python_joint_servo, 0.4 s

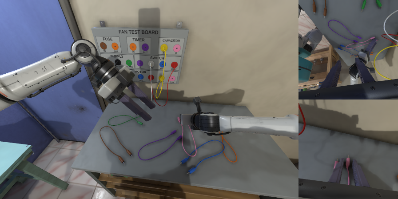R joints 82 48 -110 112 -154 60 91, 575 -211 17, 71 -1 -71, -1 -100 0, 29. L joints 84 38 -71 98 -61 73 133, 424 0 223, -19 -69 -70, 97 -26 0, 49. Torso joints 305. Base. Head 0 40. Camera 154 0 504, 77 0 -64, 0 -100 0
right.servo_j([1.438, 0.833, -1.914, 1.949, -2.694, 1.050, 1.586])
right.gripper.move(0.029)
left.servo_j([1.462, 0.656, -1.247, 1.706, -1.058, 1.276, 2.327])
left.gripper.move(0.049)
torso.move(0.305)
base.move(0.000, 0.000, 0.000)
head.move(0.000, 0.698)

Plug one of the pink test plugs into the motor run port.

right.servo_j([1.436, 0.832, -1.916, 1.945, -2.692, 1.050, 1.585])
right.gripper.move(0.000)
left.servo_j([1.462, 0.654, -1.248, 1.704, -1.058, 1.277, 2.327])
